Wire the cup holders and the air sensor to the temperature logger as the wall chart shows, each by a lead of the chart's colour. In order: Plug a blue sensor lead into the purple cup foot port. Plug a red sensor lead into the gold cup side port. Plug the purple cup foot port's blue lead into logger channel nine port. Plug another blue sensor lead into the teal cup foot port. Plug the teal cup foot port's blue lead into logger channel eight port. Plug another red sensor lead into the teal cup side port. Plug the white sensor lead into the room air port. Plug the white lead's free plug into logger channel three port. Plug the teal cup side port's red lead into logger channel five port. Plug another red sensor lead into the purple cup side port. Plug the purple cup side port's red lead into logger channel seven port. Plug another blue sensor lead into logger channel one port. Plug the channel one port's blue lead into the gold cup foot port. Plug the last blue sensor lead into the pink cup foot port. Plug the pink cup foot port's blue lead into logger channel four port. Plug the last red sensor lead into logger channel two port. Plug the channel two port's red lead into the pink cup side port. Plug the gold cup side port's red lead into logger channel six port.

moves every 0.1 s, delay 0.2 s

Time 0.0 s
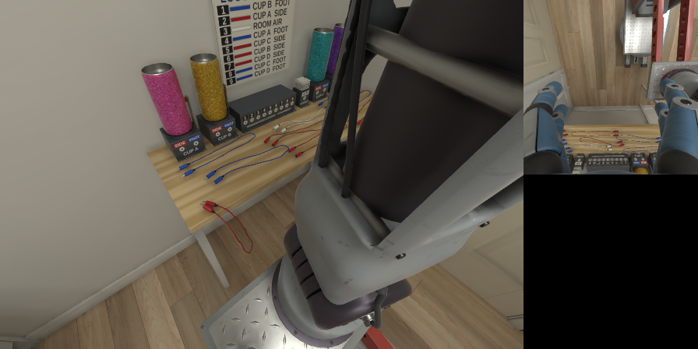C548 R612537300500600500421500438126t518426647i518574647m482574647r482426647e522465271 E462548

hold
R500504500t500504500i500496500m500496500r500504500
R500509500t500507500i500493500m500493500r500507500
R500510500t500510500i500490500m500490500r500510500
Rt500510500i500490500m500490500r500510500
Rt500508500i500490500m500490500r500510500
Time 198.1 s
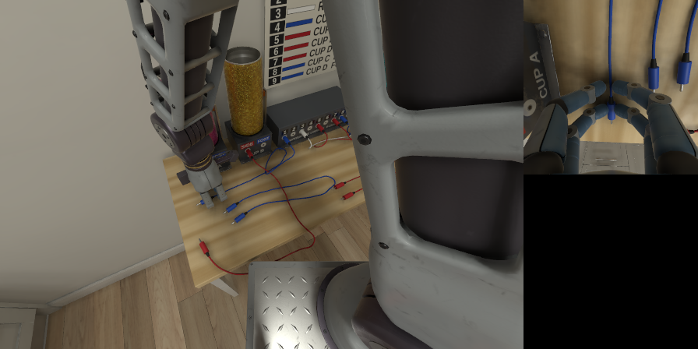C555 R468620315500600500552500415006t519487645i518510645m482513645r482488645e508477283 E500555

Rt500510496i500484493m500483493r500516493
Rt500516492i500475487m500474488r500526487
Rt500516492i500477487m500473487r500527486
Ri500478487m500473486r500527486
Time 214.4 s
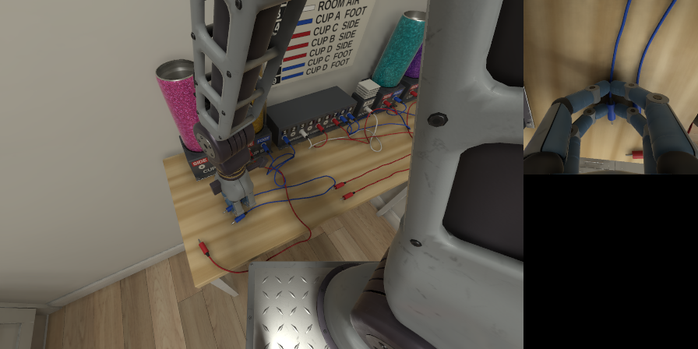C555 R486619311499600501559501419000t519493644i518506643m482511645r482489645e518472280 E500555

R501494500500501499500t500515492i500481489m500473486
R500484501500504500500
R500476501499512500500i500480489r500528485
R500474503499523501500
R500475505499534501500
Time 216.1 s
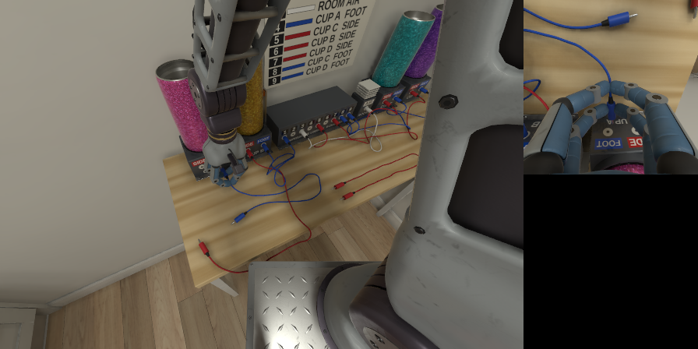C555 R478610325493600496411492454000t519493644i518506643m482511645r482489646e520473284 E500555

hold
R500500500
hold
hold
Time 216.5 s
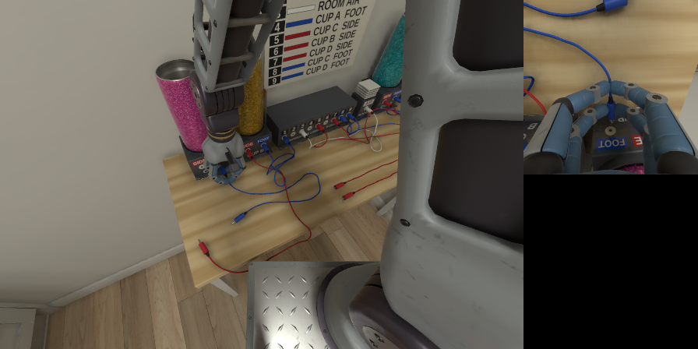C555 R477612327492600496411491455000t519493644i518506643m482511645r482489646e519474286 E500555

R500499501501502500500
R500498503501503500500
R500498505501503500500
R498499507
R497500506
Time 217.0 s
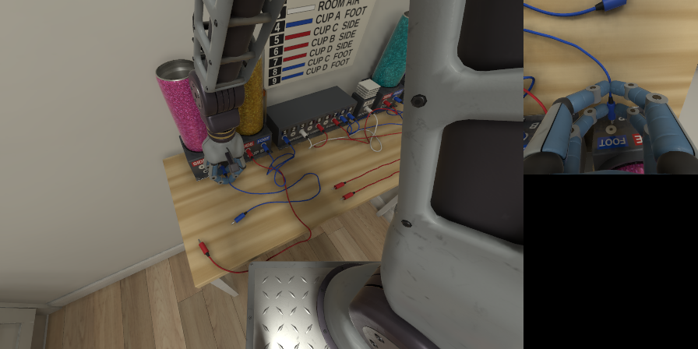C555 R477611328492600497410492457000t519493644i518506643m482511645r482489646e519473285 E500555

R497500506
R498500505
R498500505
R498500503
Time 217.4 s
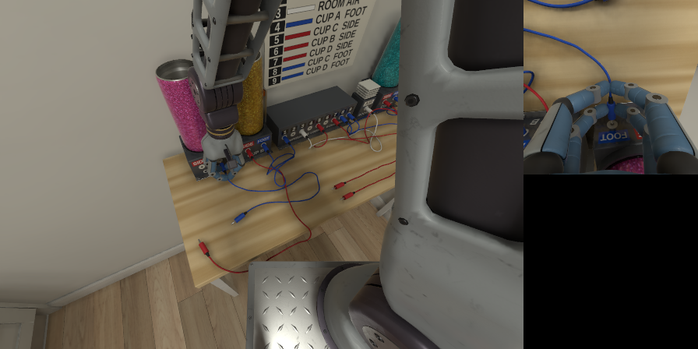C555 R476611330492600498409492458000t519493644i518506643m482511645r482489646e519474287 E500555

hold
hold
R498500503
R497500505t500519489i500475484m500468481r500533480
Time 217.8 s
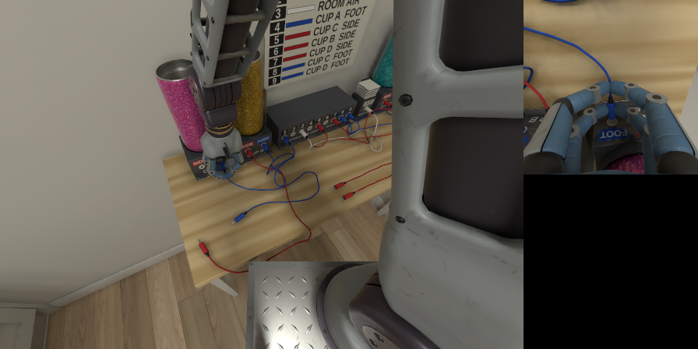C555 R475611331492600497409492458000t519493644i518506643m482511645r482489646e518475287 E500555

R496500507i500474484m500466480r500534479
R496500508t500520489
R496500509
R495500510501500501500t500520488i500474483
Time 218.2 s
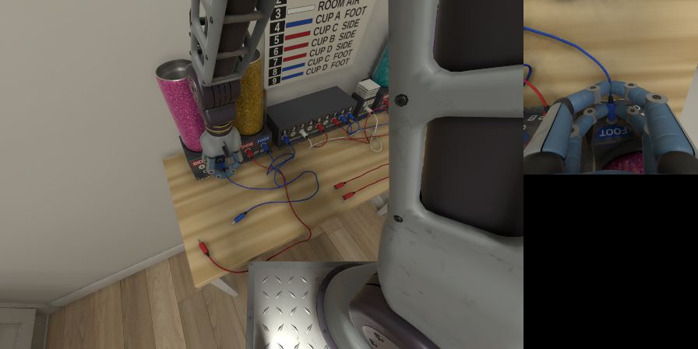C555 R475611332492600497409492458000t519493644i518505643m482511645r482489646e518475288 E500555

R496500508i500473483r500535479
hold
R499500502
R501500498
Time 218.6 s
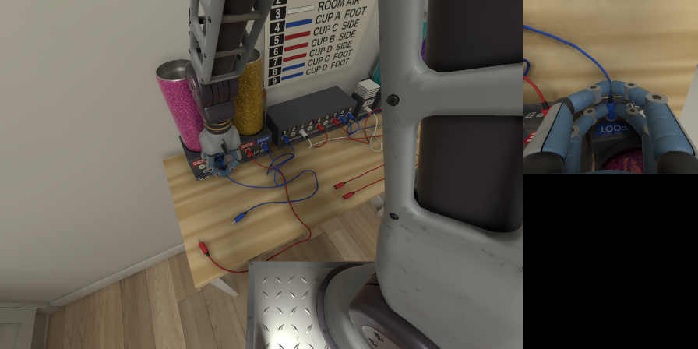C555 R474611334492600497410492458000t519494645i518505643m482511645r482489646e517476289 E500555

R501500497
R501500498r500535478
hold
Rm500466479
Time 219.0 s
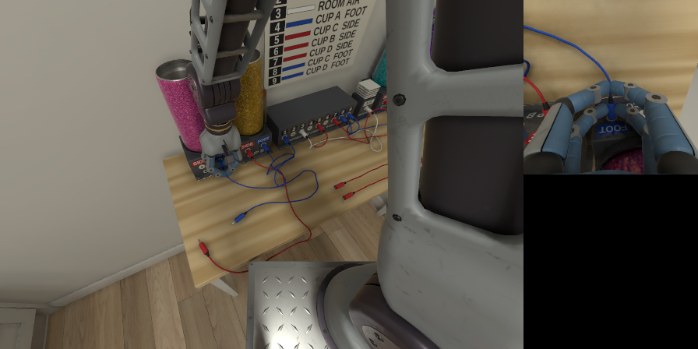C555 R474611333492600498410492458000t519494645i518505643m482511645r482489646e518475288 E500555

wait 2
Rt500519488i500475484m500467480r500534479
R500500500t500511494i500485492m500477489r500523488
Rt500497500i500501500m500495498r500505497
R502499499t500490502i500511503m500505501r500494500
R508489496t500489502i500513503m500506501r500493500
R518479494t500494502i500509503m500503501r500496501
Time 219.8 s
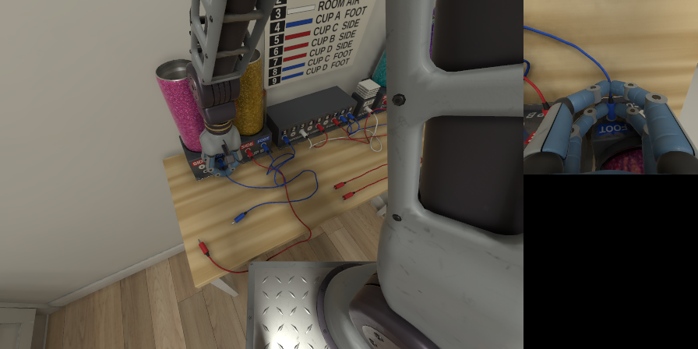C555 R474611333492600498410492458000t519492645i518506644m482512646r482488646e518475288 E500555

R533474494500500498500t500496501i500506501m500504500r500496501
R545477495500500497500t500497500i500503500r500497500
R553481496501500496500
R556486497501500496500
